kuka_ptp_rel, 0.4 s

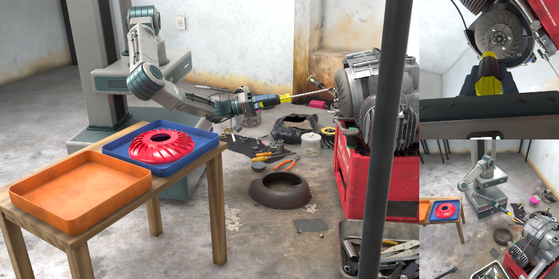R joints 73 105 42 120 -69 -68 76, 555 -53 396, 97 13 19, 6 63 -77, 31. Torso joints 123. Base. Camera 746 -1589 952, -25 87 -42, 97 25 -6

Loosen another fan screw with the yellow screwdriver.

PTP_REL {A1 -0.03, A2 -0.12, A3 0.06, A4 -0.23, A5 0.00, A6 0.11, A7 0.31}
GRIP(21.0)
